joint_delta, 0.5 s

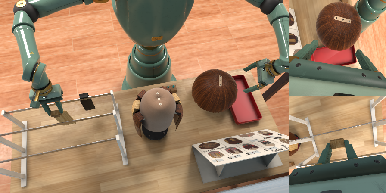R joints 90 81 -84 93 -119 83 -12, 492 -515 310, 33 1 -94, 1 -100 -1, 37. L joints 71 59 -70 73 143 -110 -66, 479 364 236, -19 -46 -87, -93 38 0, 110. Torso joints 356. Base. Camera 920 -231 1205, -42 9 -90, 20 98 0

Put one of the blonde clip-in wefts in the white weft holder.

R533459461250583487284463 L497499500497498502497500 T502 B500500500
